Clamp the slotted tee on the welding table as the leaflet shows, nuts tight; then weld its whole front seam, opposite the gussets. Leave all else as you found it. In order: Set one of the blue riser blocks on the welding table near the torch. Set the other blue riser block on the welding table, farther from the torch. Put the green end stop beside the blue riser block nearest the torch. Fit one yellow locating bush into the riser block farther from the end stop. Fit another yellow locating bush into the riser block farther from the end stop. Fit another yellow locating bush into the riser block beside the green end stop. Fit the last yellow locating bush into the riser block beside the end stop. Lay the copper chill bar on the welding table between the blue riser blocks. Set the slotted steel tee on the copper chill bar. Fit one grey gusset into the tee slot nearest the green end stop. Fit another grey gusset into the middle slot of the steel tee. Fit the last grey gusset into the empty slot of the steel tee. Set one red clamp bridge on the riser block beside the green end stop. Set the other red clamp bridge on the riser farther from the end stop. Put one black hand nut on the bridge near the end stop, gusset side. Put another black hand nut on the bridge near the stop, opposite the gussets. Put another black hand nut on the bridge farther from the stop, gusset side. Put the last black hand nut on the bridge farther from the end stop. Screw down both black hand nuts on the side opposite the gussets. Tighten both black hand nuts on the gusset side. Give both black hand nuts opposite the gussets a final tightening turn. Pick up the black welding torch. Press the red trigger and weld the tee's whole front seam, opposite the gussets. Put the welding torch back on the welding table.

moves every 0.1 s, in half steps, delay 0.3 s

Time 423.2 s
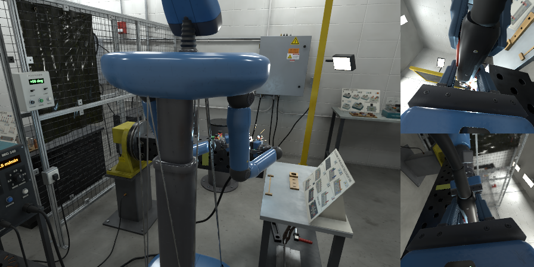C518 R560637597426507567493400502039e544634504 L572636613599492510509600497046e456631552

hold
hold
hold
hold
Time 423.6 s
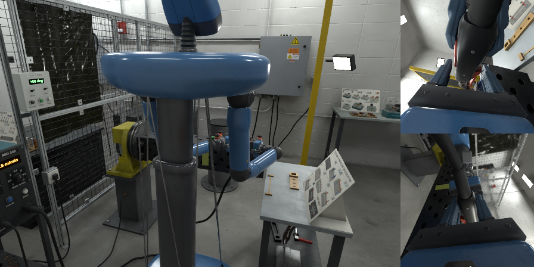C518 R560636597426506567493400501039e544634504 L572637613599492510508600497068e456630552

hold
hold
L497498499
R498494497
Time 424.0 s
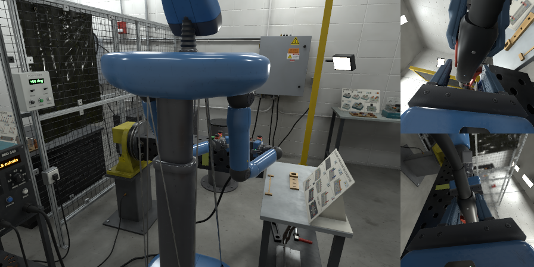C518 R560636597426506567493400502039e544634504 L572637613599492510509600497068e456630552

hold
hold
hold
L467500496
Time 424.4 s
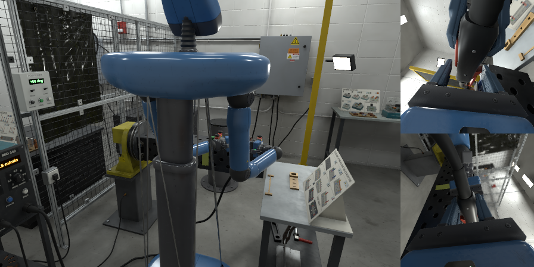C518 R560636597426506567493400502039e544634504 L572636613599492510509600497068e456631552

L437502495
L423502508500500504500
L427496529499500510500
R497486490 L439490554499500514500
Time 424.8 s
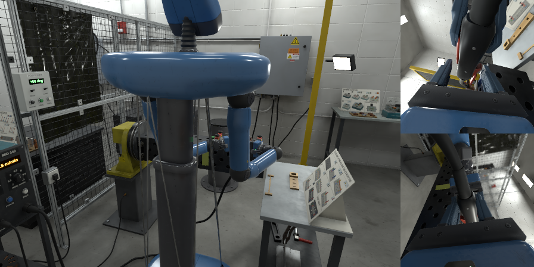C518 R560636597426506567493400502039e544634504 L567637613599492510508600497068e454631551

R493478481 L455484573499500519500
R493474476 L462482582499502522500
R491472477 L465484583497502523500
R491472477 L466484585497500523500
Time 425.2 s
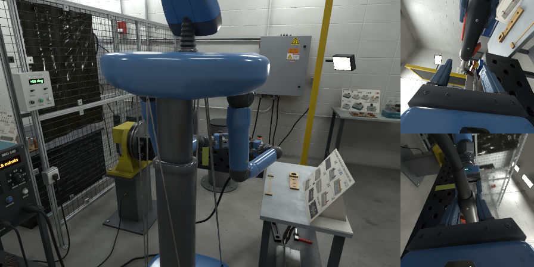C518 R559635596426507567493400502039e544635503 L552636621599501511500600497068e448633548

R491474477 L468482584497500523500
R494482485 L469480585497500523500
L471480584497500523500
L472482583497500523500
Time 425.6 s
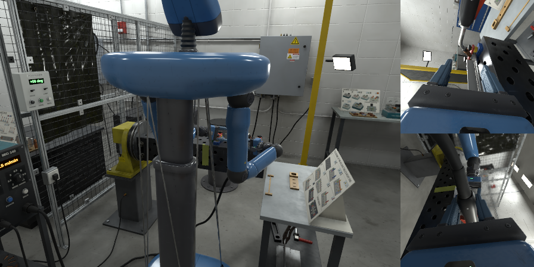C518 R558630591426507567493400502039e541635501 L545632640598517509483598495068e451629561

L473484581499500522500
L476484570499500519500
L479486552499500514500
L488490528498500508500
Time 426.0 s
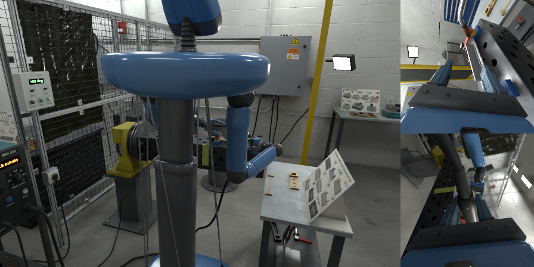C518 R557629590426506567493400502039e540635500 L539629659594534508467594492068e454621578

L497496506499500503500
hold
hold
hold
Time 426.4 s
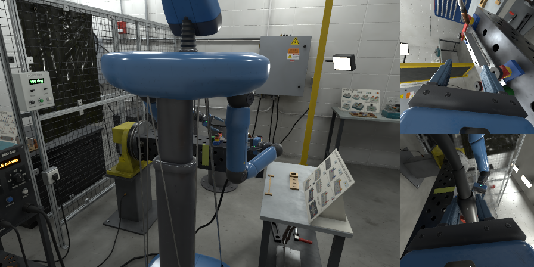C518 R557629590426506567493400502039e540635500 L535627668590542507459591491068e456613589

L499498498
hold
hold
hold
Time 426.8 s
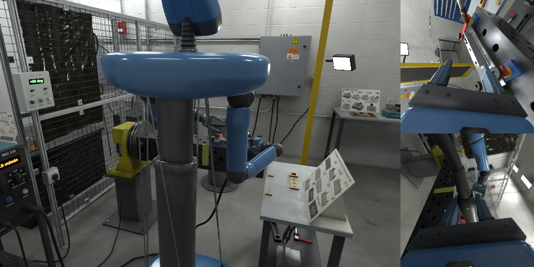C518 R557629590426506567493400502039e540635500 L535627668590542508459591492068e456613589

hold
hold
hold
hold
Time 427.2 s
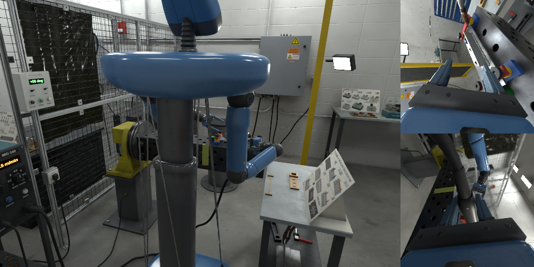C518 R557629590426506567493400502039e540635500 L535627668590542508459591492068e456613589

R504464502502498499500 L478480485508504502500
R506430506501498497500 L453460472517506506500
R497410502499496494500 L426450472525504511500
R483406498495492491500 L405448479530502515500
R468408498488492488500 L392450489532496519500
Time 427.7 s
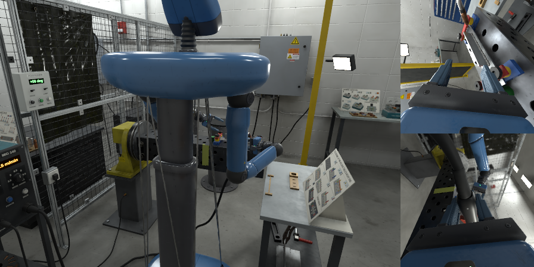C518 R558626590425507566493400502039e541635500 L534625667590542508458591494068e455614588

R458418499479494484500 L387452497532492519500
R449442509463500480500 L384456500530490520500
R448466521453508479500 L383458501528486523500
R456482544451520484500 L380460501526482524500
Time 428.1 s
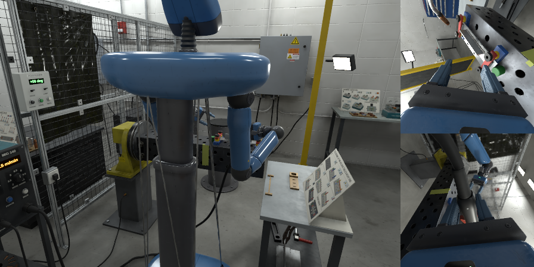C518 R556610591424515563486401506039e547634506 L518616663586548515450586511068e448619582

R467494566457530490500 L382462500523482524500
R471502582463534496500 L381462498523480524500
R473508588467536499500 L380460496521478525500
R472516586468534498500 L378462493519476524500
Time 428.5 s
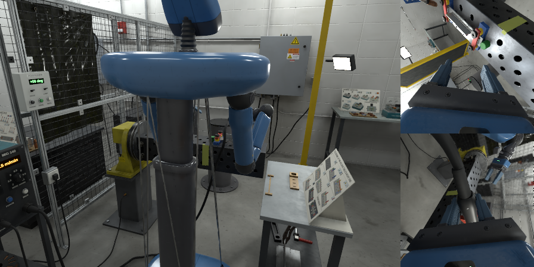C518 R545600595431546556472412538039e553631520 L492606663575556535435573523068e440622579

R468522584470534497500 L377462488518474522500
R463526579472534496500 L377462484518472522500
R458528575473532493500 L377462479516470523500
R454530568472530488500 L377462477513470522500
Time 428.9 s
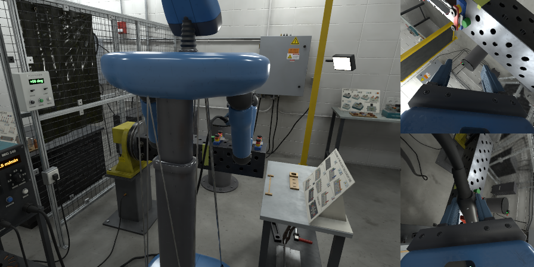C518 R538602613450566556483429568039e551626536 L466598663558561555420556522068e434623578

R448534562473528486500 L378462474512468521500
R442536555476526482500 L380460468510468522500
R439538547475526477500 L379460464510468522500
R434540538475524473500 L379460459510466522500
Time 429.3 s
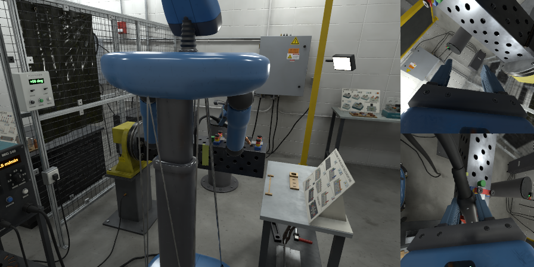C518 R530609631468581550500447585039e542620549 L440590659534561572409540510068e427623576

R432540530473522469500 L381460458509464520500
R432540519473518465500 L383462457507464519500
R435538508472514461500 L384464456506466518500
R450538494474510464500 L385464454505466516500
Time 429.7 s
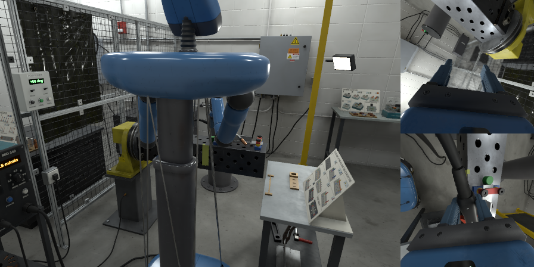C518 R515619644496594534513467593039e528611559 L411581651502557582404523487068e420622575

R468534484475506473500 L382462453505464516500
R487520486484502484500 L386458451505464516500
R499502494 L390452451505466516500
R502496496 L393454463503468517500
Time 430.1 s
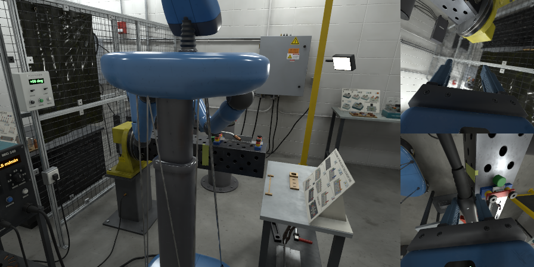C518 R501629646526596513518482597039e513598567 L385574642474552582408512463068e411620575

L395460478501472513500
L410474497501480509500
L433486512500488504500
L464492510
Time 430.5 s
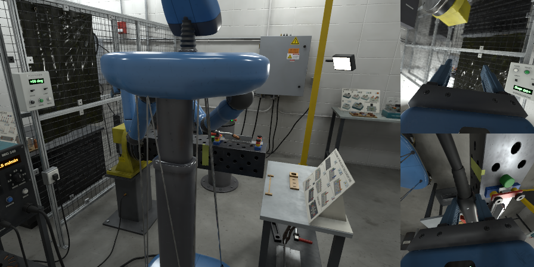C518 R500632645533594506518487597039e510595569 L361565633449545574419503442068e402616576

L489496502501498502500
L501496497501498502500
hold
hold
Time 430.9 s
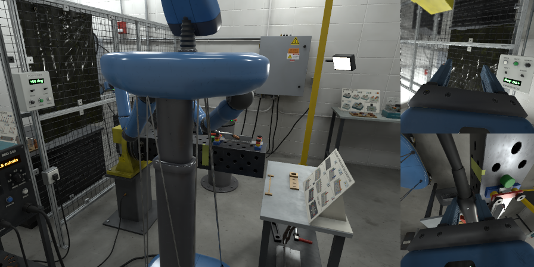C518 R499633645533594506518487598039e510595569 L346561634441543568425500434068e396612577

hold
B502501501
B506503504
B511506507
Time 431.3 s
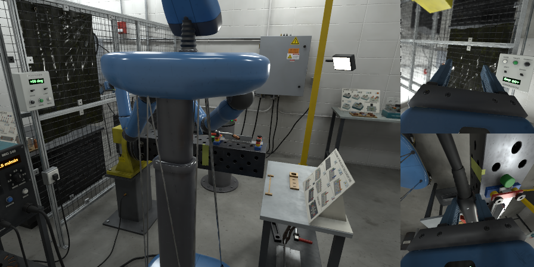C518 R500632645533594506518487598039e510595569 L346561634440542567425500433068e397612577

B516509510
B520511512
R497494502497500499500 B524513515
B527514517
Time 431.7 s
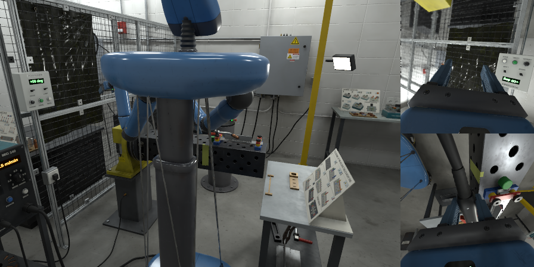C518 R498632647533594507517487598039e509595572 L344560635439542567426500433068e395612579

B530516519
B532518520
R499494498497500499500 B534519521
B536519522
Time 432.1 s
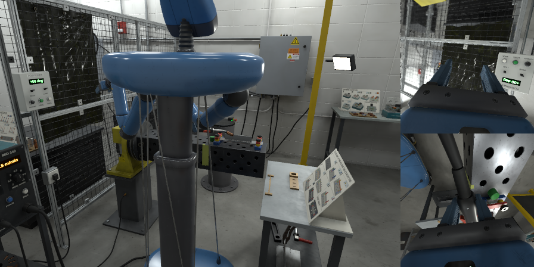C518 R490632658532594507513488598039e503594585 L337561640436542564429500430068e390612587

B536519522
B535520522
B534519521
B533518521
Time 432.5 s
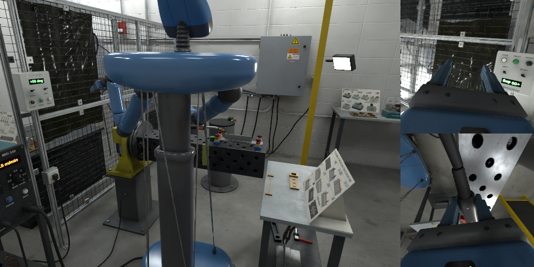C518 R475632676532594509507489599039e494594603 L324561648432542560434500425068e381612597

B531517520
B528516518
L501498496 B525513515
B522511513
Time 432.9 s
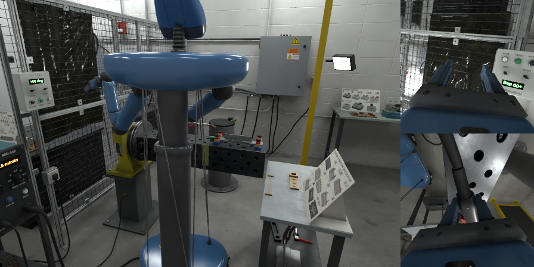C518 R460632693532594511500489599039e484594620 L311561654428542555439500421068e371612607

B518509511
B513507508
B508504505
hold
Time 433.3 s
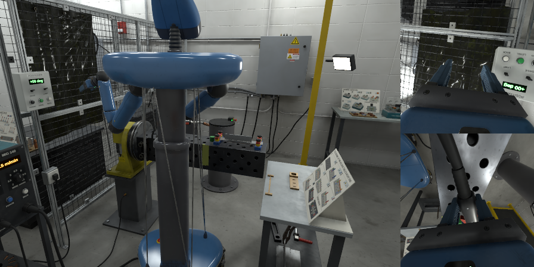C518 R448633704531594512495489599039e475594633 L301561658426543552443500418068e363612614

hold
hold
hold
hold
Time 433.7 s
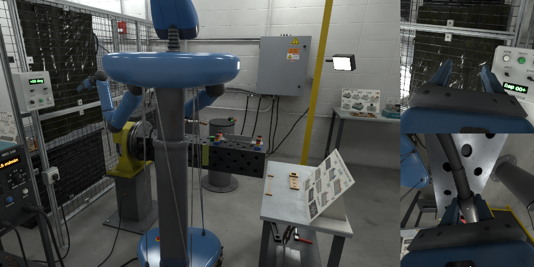C518 R443633708531594513493489599039e472594637 L297561660425543550444500417068e361612617

hold
R496516499
R494536500
R493552498
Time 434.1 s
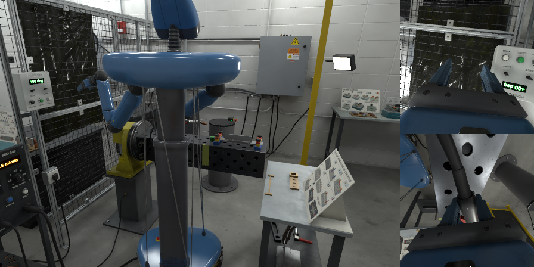C518 R444632708531594513493489599039e472594637 L298561659425542550444500417068e361612617

R492556500500498500500
R492556500
R494552500
R496542499
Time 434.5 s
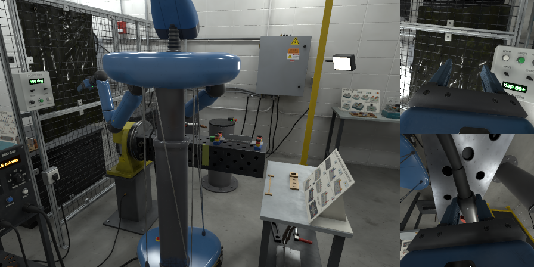C518 R443641708531594513493489599039e472594637 L298561659425542550444500417068e361612617

R499532498
R501522498
R503520497499500498513
R501510498
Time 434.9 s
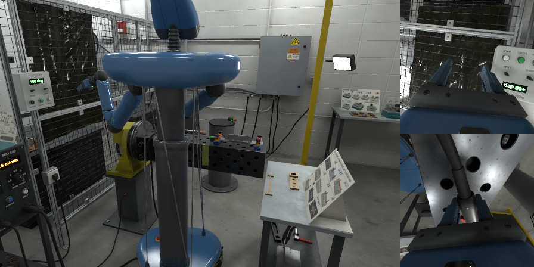C518 R441654709530595513492489599039e472593637 L298561659425542550444500417068e361612617

hold
hold
hold
hold
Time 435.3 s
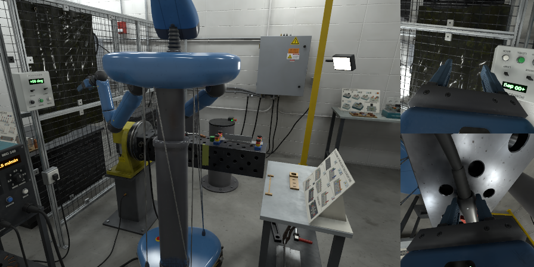C518 R441659709529595513492489599039e472593637 L298561659425542550444500417068e361612617

hold
hold
hold
hold
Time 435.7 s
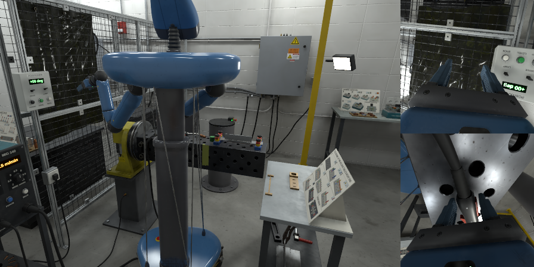C518 R441658708530594513492489599052e471592637 L298561659425542550444500417068e361613617

R501500502
hold
hold
R502500499
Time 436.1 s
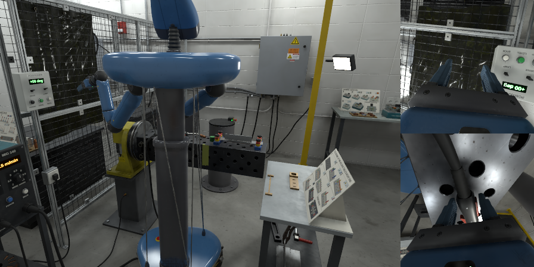C518 R441658708530594513492489599052e471592638 L298561659425542550444500417068e361613617

hold
R500496500 L500498500500500500526
R500474500
R500448500500500500540
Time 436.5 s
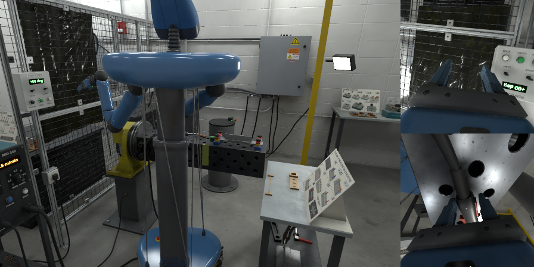C518 R441658709530594513492489599052e471592638 L298561659425542550444500417068e361613617

R501434498500500500540
R500430500500500500540 L501500498
R500438500500500500540
R500450500500500500540
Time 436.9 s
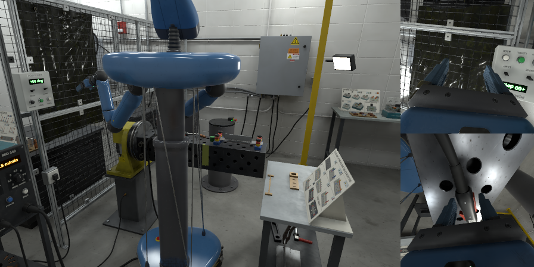C518 R441653709530594513492489599052e472593637 L297561659425542550444500417089e361612617

R502472499499500498530
hold
hold
hold
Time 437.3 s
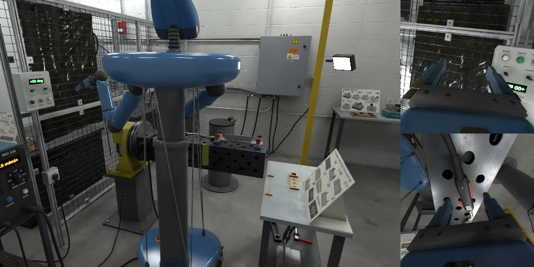C518 R441641709530595513492489599072e472593637 L298561659425542550444500417094e361613617

hold
hold
hold
hold
hold
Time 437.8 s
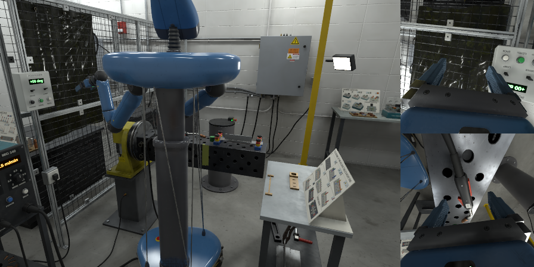C518 R442638709531594513492489599092e471592638 L298561659425542550444500417094e361613617

hold
hold
hold
L501500502
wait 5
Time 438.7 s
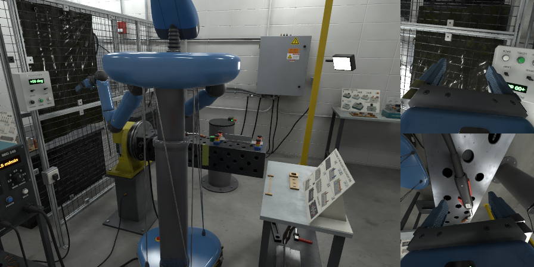C518 R442638709531594513492489599094e471592638 L298561659425542550444500417094e361613617

hold
hold
hold
hold
